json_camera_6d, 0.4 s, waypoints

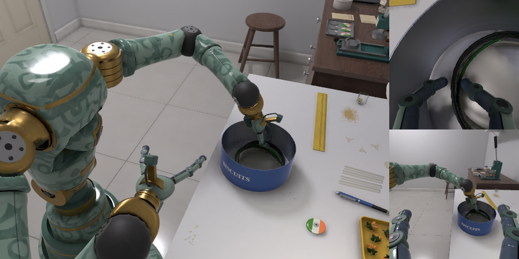R -35 41 541, 30 -57 77, 95 15 -27, 83, tips 0 -50 96, 0 49 97. L 208 37 937, 44 73 52, -40 68 -62, 12, tips 0 12 96, 0 -11 97. Camera 1436, 0 -76 -65
{"right": {"position": [-0.035, 0.041, 0.541], "rotation": [-0.039, -0.810, -0.585, 0.953, 0.147, -0.267], "gripper": 0.083, "thumb": [0.000, -0.050, 0.096], "index": [0.000, 0.049, 0.097]}, "left": {"position": [0.208, 0.037, 0.937], "rotation": [0.805, -0.070, -0.589, -0.396, 0.677, -0.621], "gripper": 0.012, "thumb": [0.000, 0.012, 0.096], "index": [0.000, -0.011, 0.097]}}

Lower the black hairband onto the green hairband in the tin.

{"right": {"position": [-0.035, 0.042, 0.541], "rotation": [-0.040, -0.810, -0.585, 0.952, 0.146, -0.267], "gripper": 0.083, "thumb": [0.000, -0.049, 0.096], "index": [0.000, 0.049, 0.097]}, "left": {"position": [0.201, 0.010, 0.917], "rotation": [0.810, -0.084, -0.580, -0.384, 0.672, -0.633], "gripper": 0.013, "thumb": [0.000, 0.013, 0.096], "index": [0.000, -0.012, 0.097]}}
